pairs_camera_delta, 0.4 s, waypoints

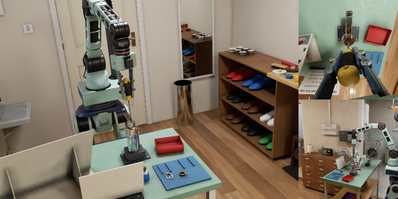R -96 -24 1461, 9 93 36, 81 -28 51, 28. Base. Camera 838, -8 -92 -37

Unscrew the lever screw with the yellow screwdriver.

position x=-1 y=+4 z=+0 rotation rx=-4.3 ry=-48.1 rz=-19.4 grip=-9 | base forward=+0 left=+0 turn_left=+0.0
